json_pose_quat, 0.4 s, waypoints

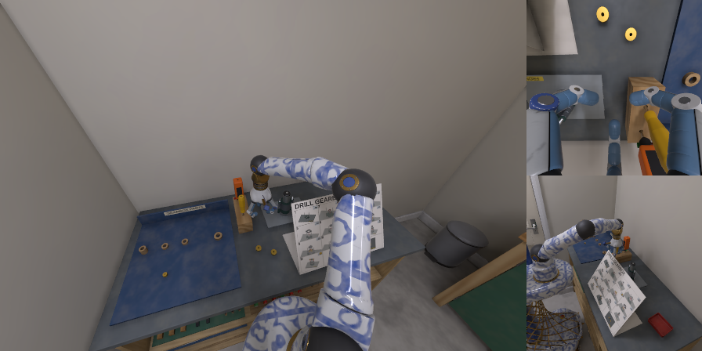R 555 80 138, -1 0 -100, 39 92 0, 47, tips 0 -32 133, 27 16 133, -27 16 132. Base. Camera 26 140 754, 78 -11 -61, -13 -99 0
{"arm": {"position": [0.555, 0.080, 0.138], "rotation": [0.004, -0.198, -0.980, 0.001], "gripper": 0.047, "thumb": [0.000, -0.032, 0.133], "index": [0.027, 0.016, 0.133], "middle": [-0.027, 0.016, 0.132]}, "base": [0.000, 0.000, 0.000]}

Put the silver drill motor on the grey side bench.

{"arm": {"position": [0.620, 0.016, 0.156], "rotation": [0.001, -0.202, -0.979, 0.000]}}
